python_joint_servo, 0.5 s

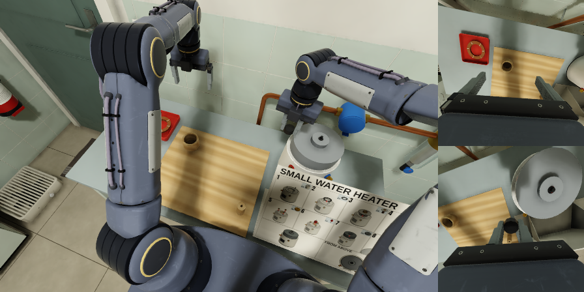R joints -8 46 26 78 -38 74 56, 519 -39 282, 0 0 -100, -20 -98 0, 30. L joints -8 41 -26 61 -3 77 -7, 582 316 311, 0 0 -100, 7 -100 0, 110. Torso joints 589. Base. Head 20 56. Camera 41 25 811, 53 19 -83, 34 -94 0
right.servo_j([-0.145, 0.804, 0.456, 1.364, -0.662, 1.286, 0.981])
right.gripper.move(0.030)
left.servo_j([-0.142, 0.724, -0.451, 1.063, -0.053, 1.338, -0.114])
left.gripper.move(0.110)
torso.move(0.589)
base.move(0.000, 0.000, 0.000)
head.move(0.345, 0.971)

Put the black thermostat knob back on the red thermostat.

right.servo_j([0.025, 0.737, 0.445, 1.269, -0.645, 1.363, 0.733])
right.gripper.move(0.018)
head.move(0.343, 0.970)
